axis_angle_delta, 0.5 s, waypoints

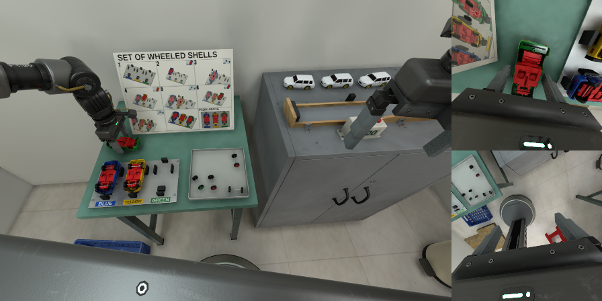R 332 -222 383, 0 0 -100, 0 -100 0, 110. L 530 454 30, 0 0 -100, -100 -10 0, 66. Camera 122 9 617, 58 7 -81, 12 -99 0

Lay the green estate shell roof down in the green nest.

right position: 0.0 0.0 0.0
left position: 0.0 0.0 0.1; gripper: 4.6
